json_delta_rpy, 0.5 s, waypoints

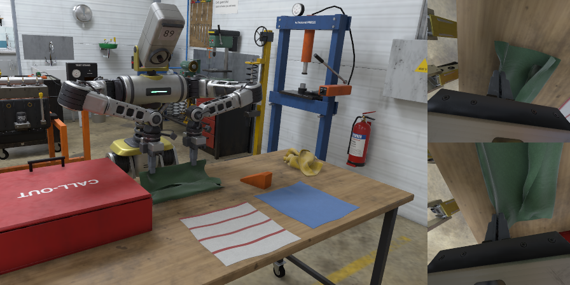R 297 -120 73, 0 0 -100, 100 0 0, 2. L 297 70 73, 0 0 -100, 100 0 0, 2. Base. Camera 1460 -672 573, -78 56 -28, 57 82 5

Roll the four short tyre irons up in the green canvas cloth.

{"right": {"position": {"x": 20.6, "y": 0.0, "z": 29.5}, "rotation": {"roll": 0.2, "pitch": -1.0, "yaw": 0.0}, "grip": 0.00}, "left": {"position": {"x": 20.4, "y": 0.4, "z": 29.8}, "rotation": {"roll": -0.4, "pitch": -0.9, "yaw": 0.0}, "grip": 0.00}}
